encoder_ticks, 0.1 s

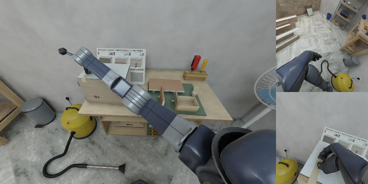R joints -20 85 -31 24 3 -62 68, 770 75 237, 31 31 -90, 89 -42 16, 8, tips 16 35 124, 24 58 126, 6 57 126, -10 40 66, -22 39 59. L joints 100 82 -51 136 65 -115 153, 328 436 288, 78 5 -62, 37 -84 39, 96, tips 15 12 123, 21 -106 124, 4 -106 125, -13 -107 122, -28 -104 102. Torso joints 582. Base. Head -20 43. Camera 111 -26 598, 69 -25 -68, -34 -94 0
1819,3011,1694,2318,2084,1346,2822,8,16,35,124,24,58,126,6,57,126,-10,40,66,-22,39,59,3189,2977,1471,3592,2790,735,3791,96,15,12,123,21,-106,124,4,-106,125,-13,-107,122,-28,-104,102,582,0,0,2048,1821,2536

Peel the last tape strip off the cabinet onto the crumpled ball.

1819,3010,1693,2316,2084,1346,2823,2,15,39,124,24,58,126,6,52,126,-10,40,66,-21,39,59,3189,2977,1471,3592,2791,735,3791,96,15,12,123,21,-106,124,4,-106,125,-13,-107,122,-28,-104,102,582,0,0,2048,1821,2536
